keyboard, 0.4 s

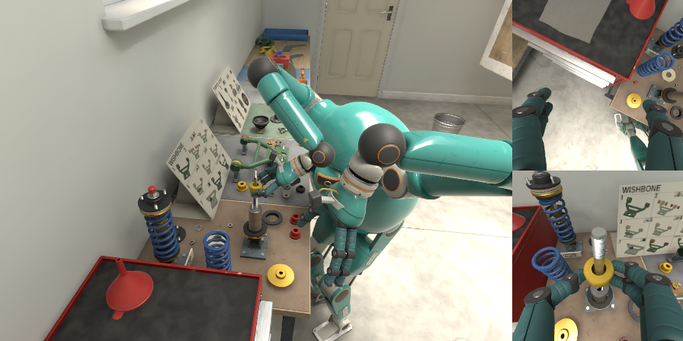R 5 623 774, -76 63 15, 17 -2 98, 31, tips 0 -23 144, 12 26 146, -12 24 146. L 121 482 415, -35 93 -11, -28 0 96, 126, tips 0 75 145, 12 -74 147, -12 -74 147. Base. Camera 895, 0 58 81, 100 0 0

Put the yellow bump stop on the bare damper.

R> f43 x14
